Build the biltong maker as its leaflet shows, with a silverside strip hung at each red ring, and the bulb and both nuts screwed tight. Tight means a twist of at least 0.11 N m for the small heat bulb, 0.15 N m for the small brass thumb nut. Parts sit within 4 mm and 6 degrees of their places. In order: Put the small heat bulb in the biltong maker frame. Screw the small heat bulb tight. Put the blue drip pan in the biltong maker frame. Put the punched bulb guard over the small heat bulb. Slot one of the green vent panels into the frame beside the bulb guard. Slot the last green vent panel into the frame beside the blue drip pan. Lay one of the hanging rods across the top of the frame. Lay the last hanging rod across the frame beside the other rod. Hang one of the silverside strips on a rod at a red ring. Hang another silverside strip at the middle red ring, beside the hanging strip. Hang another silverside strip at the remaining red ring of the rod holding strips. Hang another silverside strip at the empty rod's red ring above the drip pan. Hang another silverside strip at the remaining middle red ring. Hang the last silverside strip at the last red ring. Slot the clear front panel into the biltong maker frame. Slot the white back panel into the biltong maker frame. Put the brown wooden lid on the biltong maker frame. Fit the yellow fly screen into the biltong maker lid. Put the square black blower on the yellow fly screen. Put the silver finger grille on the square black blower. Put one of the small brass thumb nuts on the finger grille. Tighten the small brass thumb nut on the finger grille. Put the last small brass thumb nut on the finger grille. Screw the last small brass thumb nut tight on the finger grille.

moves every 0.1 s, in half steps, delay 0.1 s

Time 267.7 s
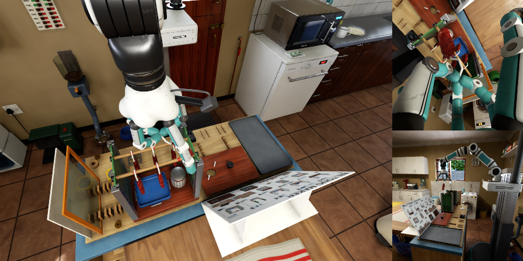C550 R479583312503600509408506460001t500492632i596469642m506507633r495507633l399467640e455489403

R500594496
R498588504
R497578506i499500500
R495562508i498501501m498498498r501498499l499499499
R495546509t500505495i496501502
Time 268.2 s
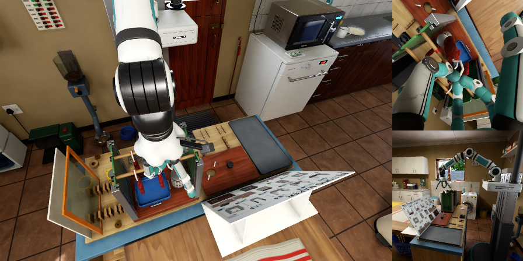C550 R480606311501599512408506461002t500492632i595469642m506507633r495507633l399467640e457500394

R495534509i496501502l500500499
R495532509i496501502
R495534509l499500499
R495534511
R489520523
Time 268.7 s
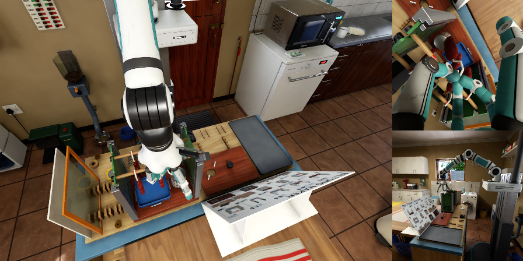C550 R479617313502599511408506461002t500492632i590471644m505508633r495507633l404469643e457503392

R486506533
R486502535
R490508531
R505506523
R522502519
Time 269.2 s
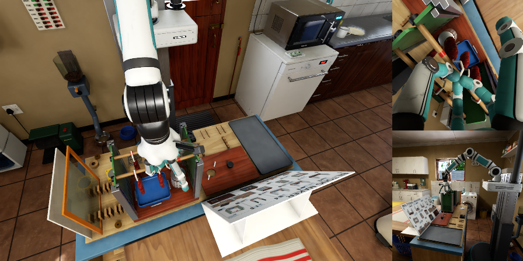C550 R477620320502599511408506461002t500492632i590471644m505508633r495507633l405469643e457499394

R530500515
R532500516
R532498518
R528498517
R515504510
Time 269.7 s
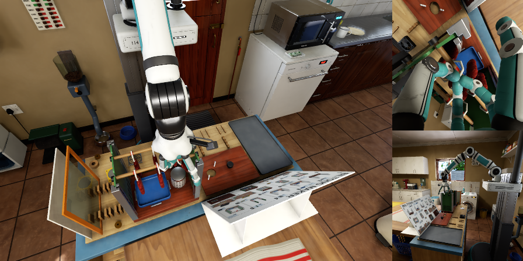C550 R486621324501599511408506461002t500492632i590471644m505508633r495507633l405469643e460498396

R504508504
Rt500505496i499500501m499497498r500497499
hold
hold
R498498502
Rt500503497r500498499l496499498
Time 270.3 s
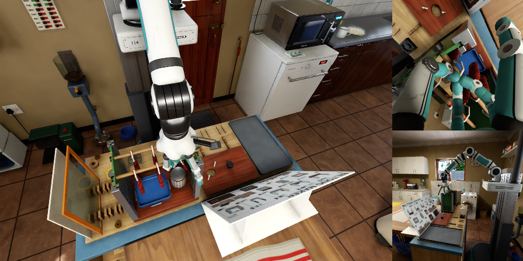C550 R487622325502599511408506461001t500492632i589471645m505508633r495507633l405469643e461498396

Rt500501499m500499500r500499500l499500499
Rt500499500m500501500r500501500l501500500
Rm501501500
Rt500499500m501501500r499501500l503501502
Rt500499500m501501500r499501500l501500501
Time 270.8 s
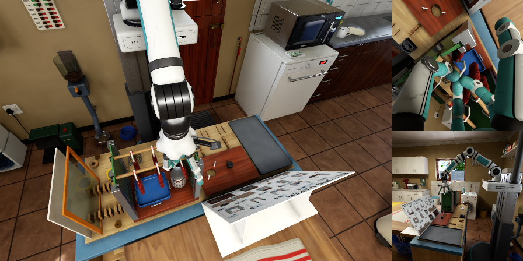C550 R487622325502599511408506461003t500491632i589471645m506508633r494508633l405469643e461498396

Rt500496500i505499498m502503500r498503500l499500500
Rt500495500i511497494m503504500r497504500l491497494
Ri513496492m502503499l487496491
Ri512496492r499502500l491497494
Ri511496492l490497492
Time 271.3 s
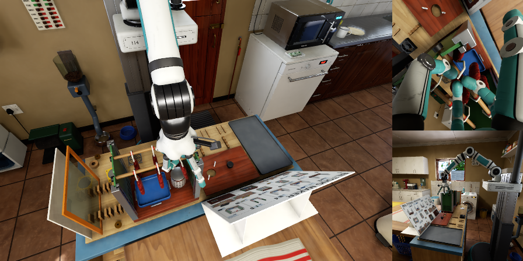C550 R487622325502599511408506461013t500486633i600468639m509512633r491512633l398467638e461498396

Ri509497492l493498493
R498496502i506498494l494498494
R498486502i504499496l496499496
R498470502i502499498l496499496
R498452502l496499496
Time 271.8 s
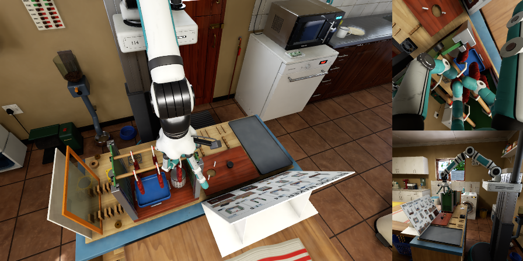C550 R487620325502599511408506461014t500485633i609465633m509512632r491512633l391465633e461498396

R498442502
R498438502
R498442502i504499496
R498462502
hold
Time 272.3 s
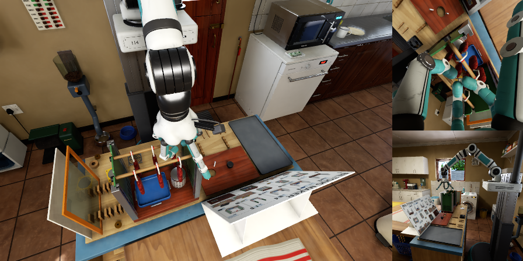C550 R487606325502599511408506461014t500485633i608465633m509512632r491512633l392465633e460492401

hold
Ri506498494
Rt500499500i502499498
Rt500491507i499501501m505507507r495507507l499500499
Rt500472515i490503507m519526517r481526516l508502505
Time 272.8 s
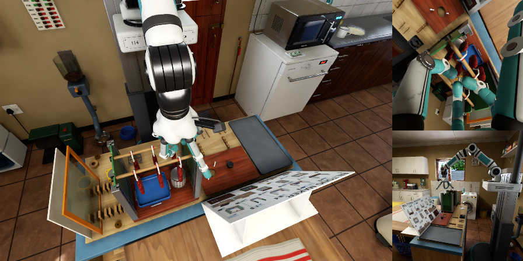C550 R487606325502599511408506461015t500485633i609465633m509512633r491512633l392465634e460491402

Rt500445516i483506510m532544516r468544516l516505510
Rt500442507i483505509m536550506r463551506l517505509
Rt500458499i487504506m526536498l514505506
Rt500477495m514520495r486520495
Rt500490497m506508497l503501501
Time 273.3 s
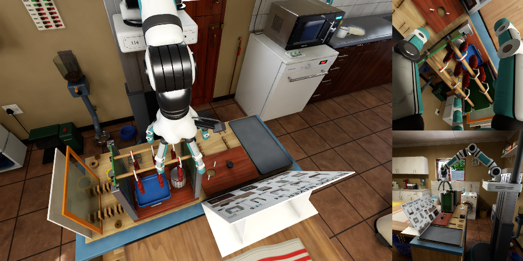C550 R487606325502599511408506461152t500417648i588471646m549568648r450568649l413472646e460491402

hold
hold
R488498501500486498500t500505500i498501500m499498500r501499500l503501500
R476498497498470496500t500510500i495502500m496495500r503496500l506502500
R466500496498458496500t500512500i492503500m495493500r505493500l508503500
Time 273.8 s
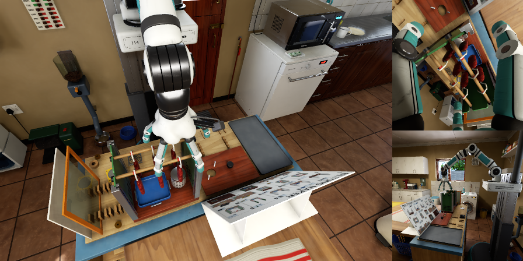C550 R486606325502599511411507455158t500413646i584473647m552571647r448571647l416473647e459491402

R464500496498450496500t500510500i491503499m494492500r506492500l509503500
R462500496499446494500t500507500i491503499m494492500r506492500l509503500
R460498496497446494500t500505500i490503500m494492500r506492500l510503500
R460498496496446496500t500504500i490503500m494491500r506491500l510503500
R460500496496446496500t500504500i490503500m493491500r506491500l511503500
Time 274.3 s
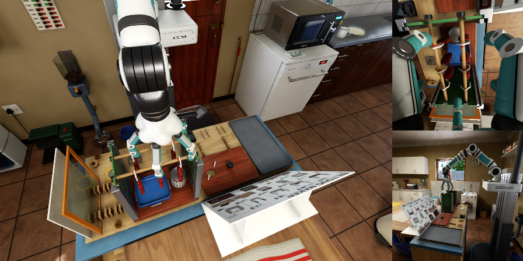C550 R477606323502600510442509419129t500428647i569478647m543558647r458559647l431478647e455490402

R462500496498446496500t500505500i489503500m493491500r506491500l511503500
R462498496498446496500t500507500i489503500m493491500r507491500l511504500
R462498496496446496500t500508500i489504500m493491500r507491500l511504500
R462500496496446496500t500508500i489504500m493491500r507491500l511504500
R460500496498446496500t500508500i489504500m493491500r507491500l511503500
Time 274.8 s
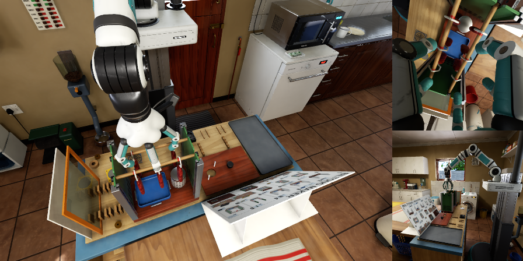C550 R467606321501600508489508401100t500437647i553483647m532545647r467545647l447483647e451489402

R462500496498446496500t500508500i489504500m493490500r507490500l511503500
R462500496498446496500t500509500i489504500m493490500r507490500l511503500
R462500496498446498500t500510500i489503500m493490500r507490500l511504500
R460500496496446498500t500511500i489503500m493490500r507491500l511504500
R462498496496446496500t500511500i489503500m493491500r507491500l511504500
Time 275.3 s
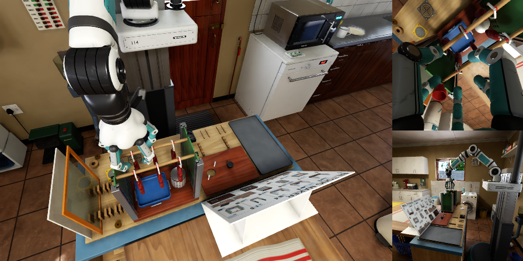C550 R457607319501600507538506408067t500452647i537488647m522530647r478531647l464488647e447489401

R462498498498446498500t500511500i489504500m497495500r503495500l510503500
R462500496498446498500t500511500i495502500m497495500r503495500l505502500
R462500496498446498500t500511500i496502500r503496500l504501500
R462500496498446498500t500508500i498500499m499499499r501498499l501500499
R462500496498446498500t500503499i493502498m496494498r504494498l507502498
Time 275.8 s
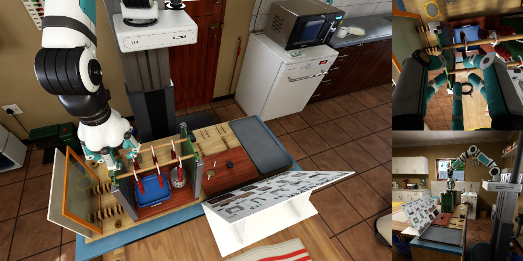C550 R447607318501600506578503438041t500469647i526492647m516522647r484522647l474492647e443489401

R462500496498446498500t500501500i499500500m499499500r501499500l501500500
R462498496496446498500t500501500m500501500l499500500
R462498496496446498500t500504499i497501499m498498499r502498499l502501499
R462498498498446498500t500501500i501500500m501501500r499501500l499500500
R462500498498446500500i499500500m500499500r500499500l501500500
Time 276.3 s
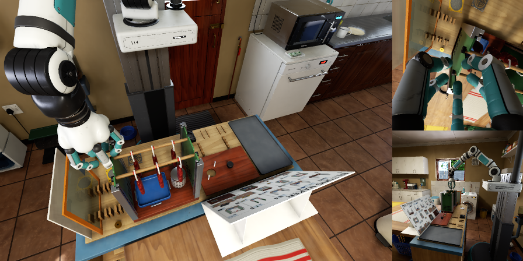C550 R437607316501600504599500483034t500473646i522493646m514520646r486520646l477493646e439490400

R462500496498446500500t500501501i502499501m501501501r499502501l498499501
R462500496498446500500m501501501
R464500496498446498500t500501500
R464500496498446498500i501500500
R462500496498444500500
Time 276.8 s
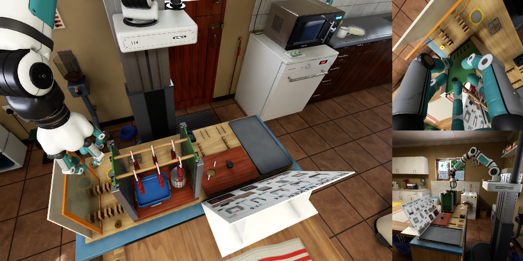C550 R427608314501600503595499533036t500474647i524492647m515521647r485521647l476492646e435491399

R462500496498446500500
R464498496498448500500
R468498498498452500500
R472498499498458500500
R478498500498466500500
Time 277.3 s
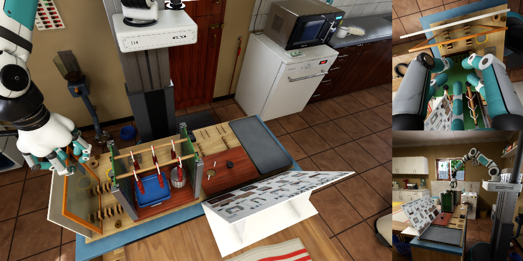C550 R418608313500600501569499572036t500474647i524492647m515521647r485521647l476492646e431492399

R484498500498474500500
R488500501498482500500
hold
R498498502500498500500
hold
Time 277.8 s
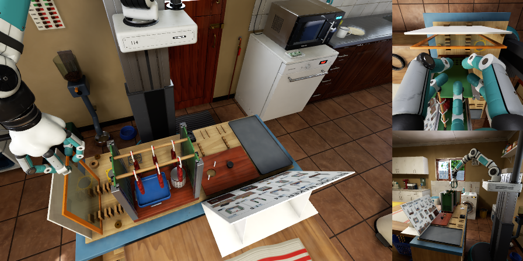C550 R415608312500600500555500583036t500474647i524492647m515521647r485521647l476492646e429493398

hold
hold
hold
R502498504
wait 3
R486532498
R473566493
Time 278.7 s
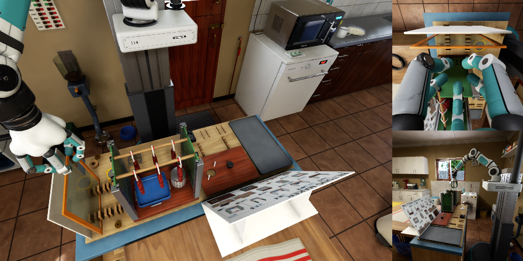C550 R415608312500600500555500583036t500474647i524492647m515521647r485521647l476492646e429493398

R475576493
R484562496
R494544501
R498530504
R500516504
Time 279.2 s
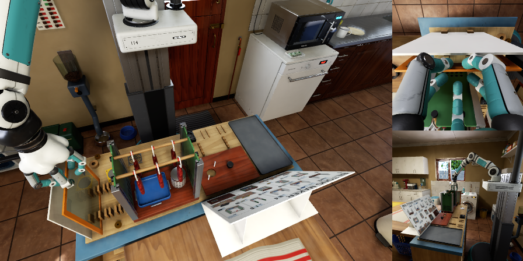C550 R410624310500600501555499583036t500474647i524492647m515521647r485521647l476492646e426502392

hold
R500500502i502498501
hold
R500498502t500502500i500499501m499498500r501498500l501501500
R502498504t500505500i496500501m497496500r503495500l504502500
R506498505
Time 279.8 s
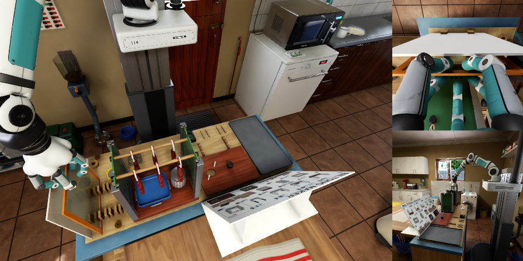C550 R410627311500600500555500583035t500474647i523494646m515521647r485521647l476492646e426503391

R508498505t500505500i495501500m496496500r503495500l505501500
R508498505t500505500i494502500m496496500r503495500l505501500
R508498505t500505500i494502500m497495500r504495500l505501500
R508496505t500505500i494502499m497495499r504495499l505502500
R506496505t500505500i494502499m497495499r504495499l505502500
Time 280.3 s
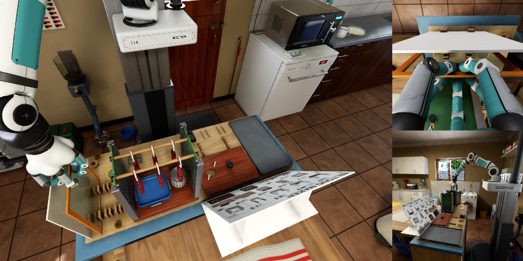C550 R412627311500600500555500583018t500483647i516495647m510514647r490513647l483494647e427502391

R504498504t500505500i499500499m497495500r504495500l506502500
Rt500500499m497495499r503496500l506501499
Rt500499499m497494499r503495500l507501499
Rm496493499r505494502l508502499
R502498502m495493500
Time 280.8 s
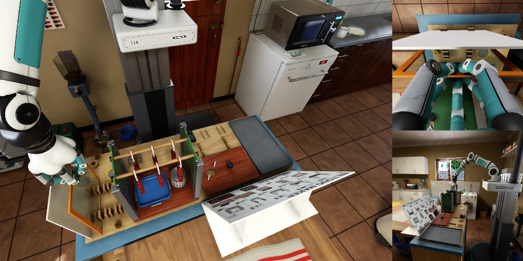C550 R413626312500600500555500583010t500484647i515494647m507511648r494508648l487496648e427502391

Rm494492500r504495499l510503500
R502496502t500510494i487506492m490486488r511484487l516505489
R500482502t500519488i475509482m482476475r519474475l528509476
R500462502500504498500t500526483i467512473m477470464r524468464l535513464
R503430506501512494500t500524484i469512475m478471467r522470466l534512467
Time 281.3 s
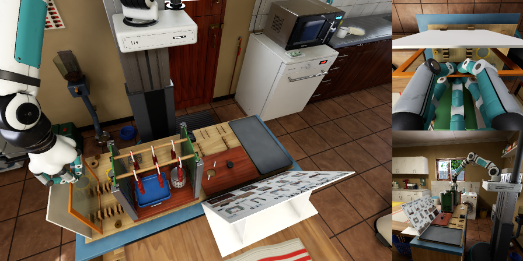C550 R413626312500600500555499583004t500485646i513494646m506507649r497504649l491496649e427501392

R507406513501524492500i471512477m478471469r521472469l534512469
R517402526502542496500
R528410539506560501500i472513477l535510469
R537418546508568503500
R537422546508568505500
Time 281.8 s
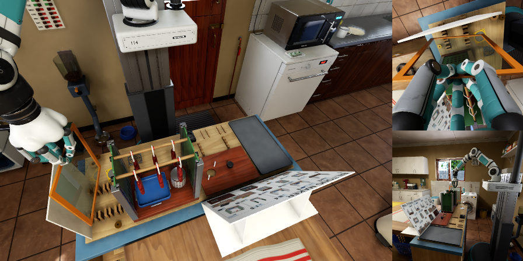C550 R416605316504600501578496563001t500487645i511494645m507507648r498503647l490497647e429489402

R537426546506570505500
R537428544506570505500
R538430540506570505500
R536434536505570507500t500521486i473514478
R539438533503570506500
